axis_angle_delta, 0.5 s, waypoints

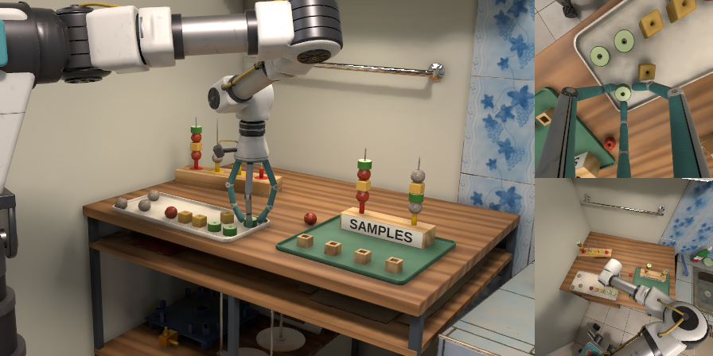R 162 -637 19, 0 0 -100, 77 -63 0, 34, tips 0 -23 200, 21 12 199, -20 12 200. Base. Camera -1031 156 501, 79 -56 -26, -57 -82 2

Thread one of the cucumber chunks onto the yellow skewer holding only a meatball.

position: 0.0 0.0 0.1; gripper: 1.2; thumb: 0.0 1.2 -0.2; index: -1.3 -0.7 -0.3; middle: 1.4 -0.8 -0.4
base: 0.0 0.0 0.0
